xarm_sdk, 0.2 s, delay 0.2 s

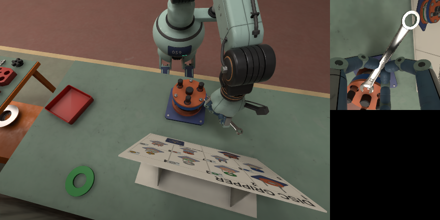R 579 100 134, -6 9 -99, 53 -84 -11, 8, tips 0 -19 133, 7 4 132, -7 5 132. Base. Camera 817 -82 614, -48 -1 -88, 1 100 -2
arm.set_servo_cartesian([579.2, 99.6, 134.1, -173.5, 0.3, 32.2])
arm.set_gripper_position(47)
arm.move_thumb(0.0, -19.3, 132.9)
arm.move_index(6.7, 4.4, 132.3)
arm.move_middle(-7.0, 4.8, 132.2)
base.move(0.0, 0.0, 0.0)

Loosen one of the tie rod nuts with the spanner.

arm.set_servo_cartesian([579.7, 97.6, 110.4, -173.7, 0.3, 32.2])
arm.set_gripper_position(0)
arm.move_thumb(0.0, -15.6, 130.9)
arm.move_index(2.6, 1.7, 129.2)
arm.move_middle(-3.6, 1.9, 129.3)
